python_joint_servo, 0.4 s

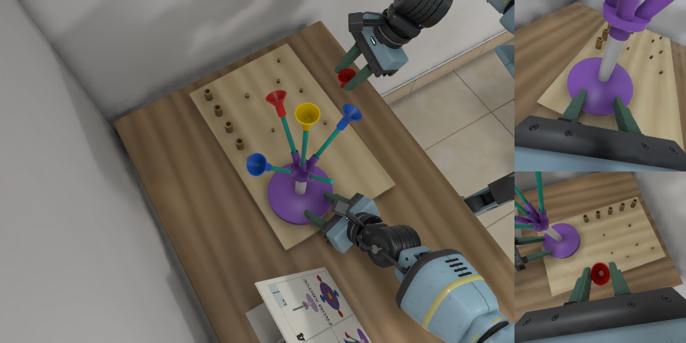R joints 141 79 -90 135 -98 89 -129, 437 -346 204, 51 -6 -86, 6 -99 11, 32. L joints 127 6 -117 87 67 -16 40, 561 -156 49, 33 -71 -62, -91 -41 0, 49. Torso joints 380. Base. Camera 738 106 973, -8 -38 -92, -94 33 -6
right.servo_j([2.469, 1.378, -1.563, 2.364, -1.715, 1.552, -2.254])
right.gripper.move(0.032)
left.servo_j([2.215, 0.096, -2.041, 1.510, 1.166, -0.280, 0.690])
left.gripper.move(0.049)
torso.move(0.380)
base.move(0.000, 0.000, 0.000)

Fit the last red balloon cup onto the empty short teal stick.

right.servo_j([2.619, 1.097, -1.487, 2.281, -1.551, 1.733, -2.155])
right.gripper.move(0.027)
left.servo_j([2.215, 0.073, -2.071, 1.490, 1.207, -0.279, 0.666])
left.gripper.move(0.050)
torso.move(0.379)
